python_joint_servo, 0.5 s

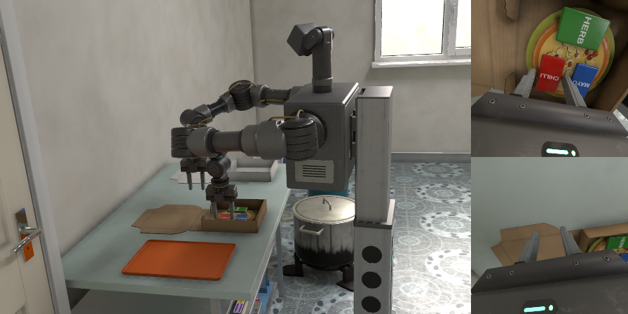R joints 93 17 -114 69 -70 11 43, 619 -203 85, 0 0 -100, -98 -19 0, 42. L joints 86 -5 -108 91 -67 -6 102, 442 -49 38, 2 -10 -99, -99 -12 -1, 54. Torso joints 728. Base. Camera -242 1574 804, 34 -89 -29, -94 -34 -7
right.servo_j([1.632, 0.293, -1.987, 1.212, -1.215, 0.187, 0.753])
right.gripper.move(0.042)
left.servo_j([1.494, -0.079, -1.887, 1.594, -1.164, -0.111, 1.784])
left.gripper.move(0.054)
torso.move(0.728)
base.move(0.000, 0.000, 0.000)

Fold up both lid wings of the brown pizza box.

right.servo_j([1.632, 0.263, -2.005, 1.150, -1.215, 0.202, 0.724])
left.servo_j([1.661, -0.011, -1.899, 1.569, -1.222, 0.065, 1.671])
left.gripper.move(0.042)
torso.move(0.725)
